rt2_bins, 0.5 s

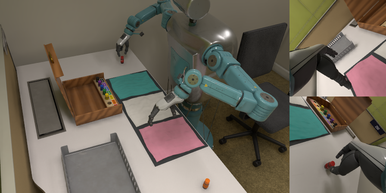R 347 -399 75, 1 0 -100, 96 27 1, 21, tips 15 22 124, 15 72 126, 6 44 74. L 447 350 201, 0 0 -100, -100 0 0, 96, tips 15 12 123, 21 -106 124, 4 -106 125. Base. Camera 865 978 955, -35 -68 -65, -91 42 5

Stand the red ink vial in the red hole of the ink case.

0 130 128 118 128 130 126 210 128 130 128 128 126 128 128 128 129 128 128 128 128 128 128 0 128 128 128 128 128 128 128 128 128 128 128 128
